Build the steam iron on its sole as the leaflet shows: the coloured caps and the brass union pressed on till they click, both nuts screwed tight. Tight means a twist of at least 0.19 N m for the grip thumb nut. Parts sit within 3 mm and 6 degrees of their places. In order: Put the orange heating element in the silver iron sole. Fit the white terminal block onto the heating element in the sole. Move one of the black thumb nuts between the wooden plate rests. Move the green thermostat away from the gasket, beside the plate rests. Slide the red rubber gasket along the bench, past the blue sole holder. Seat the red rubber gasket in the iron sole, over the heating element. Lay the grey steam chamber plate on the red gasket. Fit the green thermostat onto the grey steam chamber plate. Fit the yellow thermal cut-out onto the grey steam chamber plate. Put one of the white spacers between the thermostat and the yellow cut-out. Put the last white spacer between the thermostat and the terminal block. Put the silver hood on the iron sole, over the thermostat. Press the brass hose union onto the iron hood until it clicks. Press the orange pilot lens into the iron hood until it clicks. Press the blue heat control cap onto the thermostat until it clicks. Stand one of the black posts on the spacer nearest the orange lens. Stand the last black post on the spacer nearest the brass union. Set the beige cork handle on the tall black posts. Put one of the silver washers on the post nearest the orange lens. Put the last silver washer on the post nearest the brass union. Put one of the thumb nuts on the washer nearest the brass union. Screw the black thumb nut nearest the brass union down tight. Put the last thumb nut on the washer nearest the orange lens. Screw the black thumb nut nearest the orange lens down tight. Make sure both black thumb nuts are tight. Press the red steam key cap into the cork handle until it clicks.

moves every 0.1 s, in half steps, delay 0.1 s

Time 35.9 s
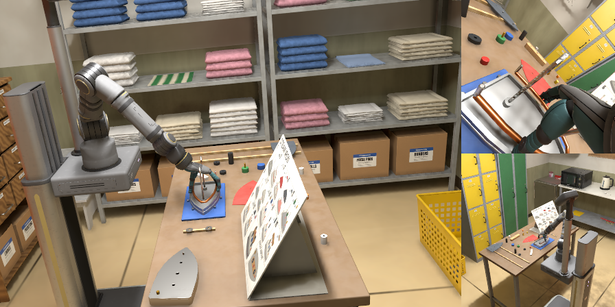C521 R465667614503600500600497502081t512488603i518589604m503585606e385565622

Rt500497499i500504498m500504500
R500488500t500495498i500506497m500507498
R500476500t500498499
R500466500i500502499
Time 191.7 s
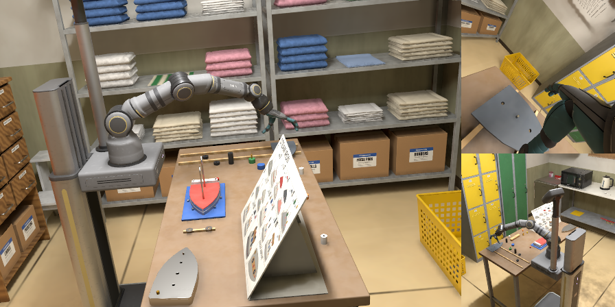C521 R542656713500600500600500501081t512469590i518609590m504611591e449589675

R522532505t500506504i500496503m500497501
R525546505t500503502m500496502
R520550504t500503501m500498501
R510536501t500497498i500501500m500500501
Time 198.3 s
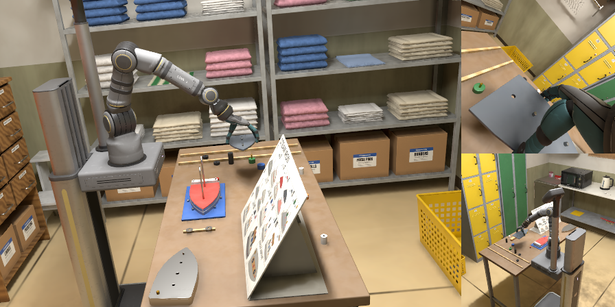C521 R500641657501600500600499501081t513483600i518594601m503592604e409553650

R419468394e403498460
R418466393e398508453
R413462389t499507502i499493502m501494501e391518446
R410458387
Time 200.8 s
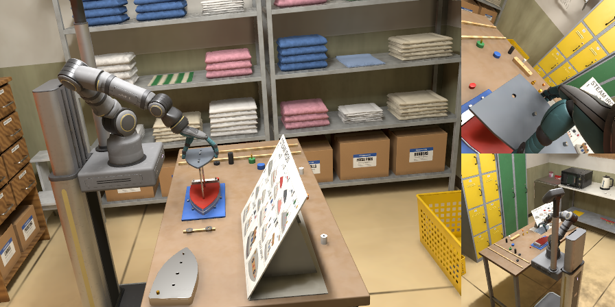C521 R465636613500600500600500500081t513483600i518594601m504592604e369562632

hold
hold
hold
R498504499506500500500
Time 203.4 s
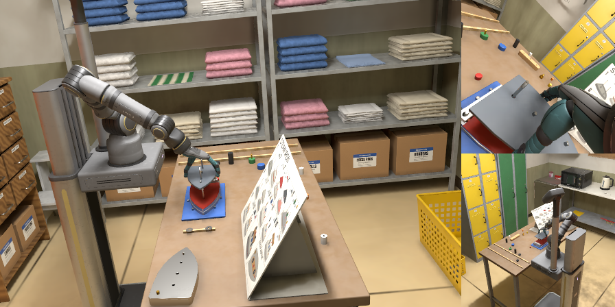C521 R465654613499600506600501499081t513483599i518594601m504592604e374566624

R502556501
R500554500
R500550500
R500542500
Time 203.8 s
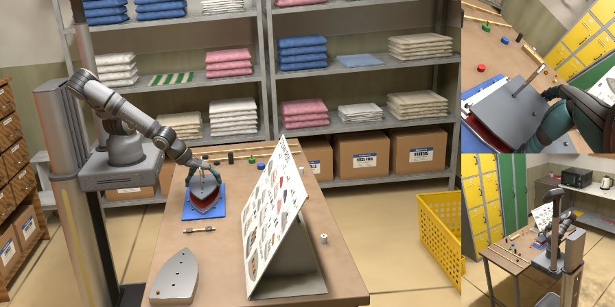C521 R465663613499600506600501499081t513483599i518594601m504592604e378568620

R500534500
R502526501t499504502i500495502m500495502
R502516501t500501501i500498501m500498501
Rt500500499i500501500m500500499
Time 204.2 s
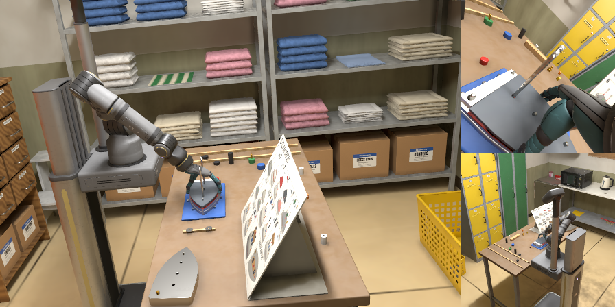C521 R465669613499600506600501499081t512482599i518595601m504592605e381570618

Rt499499499i500501499m500501498
Rt499498498i500502498m500502498
Rt498498499i500502498m500503499
Rt501495497i500506496m500507496
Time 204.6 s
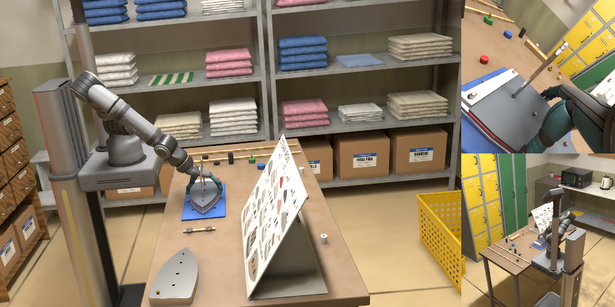C521 R465669613500600506600500499081t512481598i518596600m504594603e382570617

Rt500494496i500508495m500510493
Rt501495497i500506496m500508494
hold
hold
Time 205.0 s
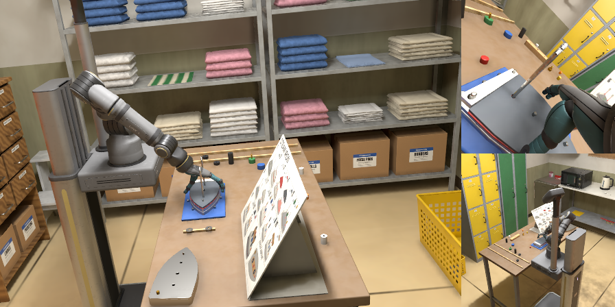C521 R465669613499600506600501499081t512474594i518604595m504604596e382570617

hold
R501474498
R501442498
R501406498
R500382500
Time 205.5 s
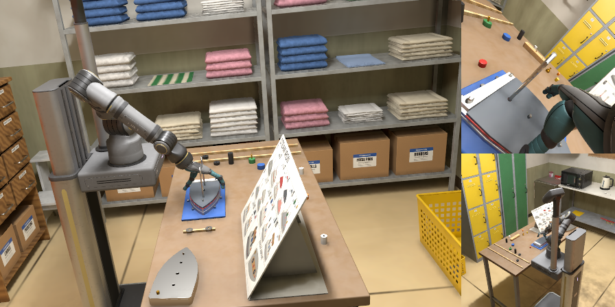C521 R465664613499600506600501499081t512474594i518604595m504605596e380569619

R500372500
R500374500
R502394501
R502418501
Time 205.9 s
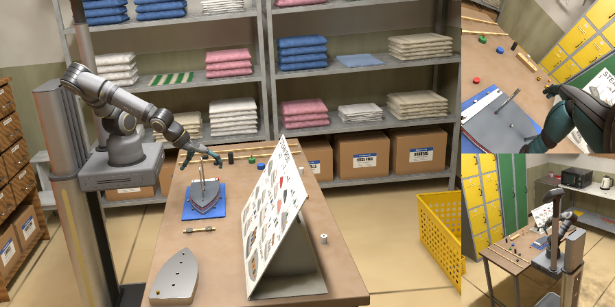C521 R465645613500600505600501499081t512474594i518604595m504605596e372564626

R502450501
hold
hold
hold
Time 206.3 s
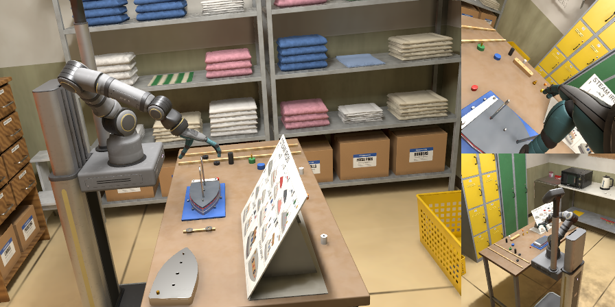C521 R465637613499600505600501499081t512474594i518604595m504605596e369563630

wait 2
Rt500502501i500498502m500499501
Rt500506504i501493505m500495503
Rt501511507i502489508m501490507
Rt498513507i502488507m502487508
Rt501510505i501491505m502490506
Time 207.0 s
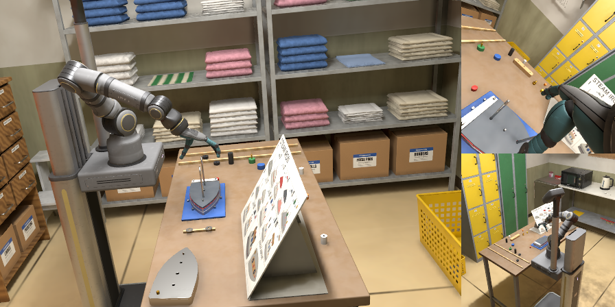C521 R465636613499600506600501499081t512477597i519600598m504602598e369563630

Rm501494503
Rt501503501
hold
R502494501t500507501i500497501m500497500
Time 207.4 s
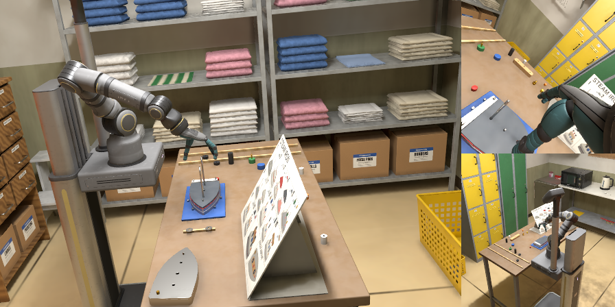C521 R465636613499600506600501499081t513489603i520590604m506590605e369563630

R503472503t500512501i500491501m500491500
R508450512t500516501i500489501m500487500
R526462543t500514500i500488500m500487500
R546492579497500500500t500511500i500489500m500488500
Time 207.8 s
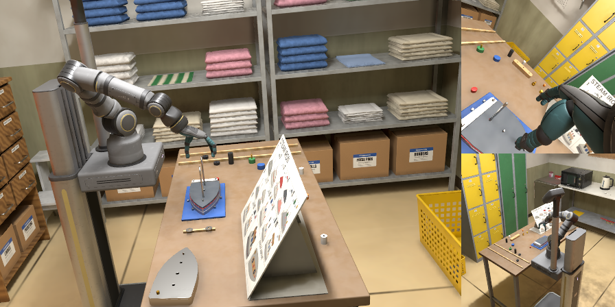C521 R465633613499600506600501499068t513501604i520581605m506582605e368562631

R562524606i500489500m500489500
R569542617t500506500i500498500m500498500
R569550619498498499500t500502500i500499500m500499500
R569552619i500499500m500499500
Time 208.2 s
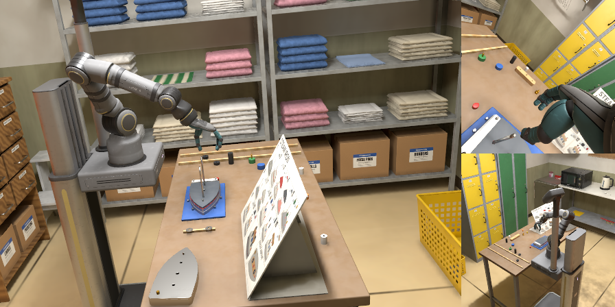C521 R473634627499600504600501499045t513512604i520569605m505569605e377557636

R567550615498498499500t500504500i500496500m500496500
R564546610t500499500i500498500m500498500
R559542600497500497500i500499500m500499500e590490558
R556536592497500497500i500499500m500499500e579498552
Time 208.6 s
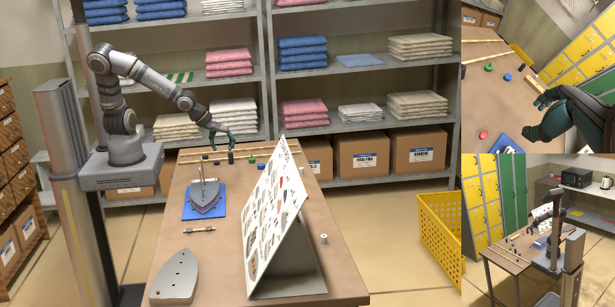C521 R484642646499600504600501500040t513514604i520567605m505567605e393552644

R552534587e575502548
R551534588e572506548
R551534591498498499500e572510551
R551536594e572516554
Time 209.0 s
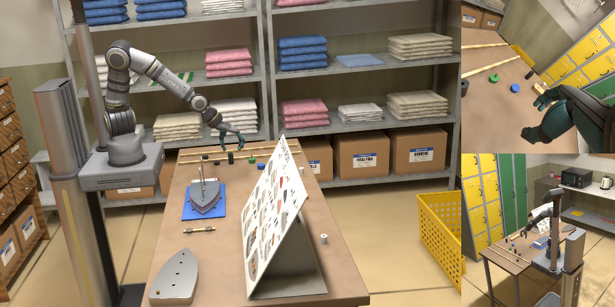C521 R491648658499600503600501500042t513512604i520567605m505567605e406552652

R558540602497498497500e578524559
R563546608e582532564
R564546613497500497500
R561546604
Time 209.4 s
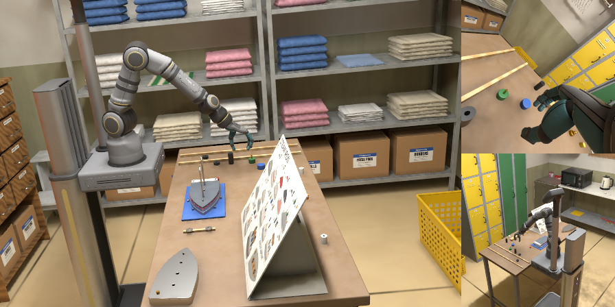C521 R501655676500600502600500501042t513512604i520567605m505566605e418555660

R546544581
R530542552498500499500
R516528527
hold
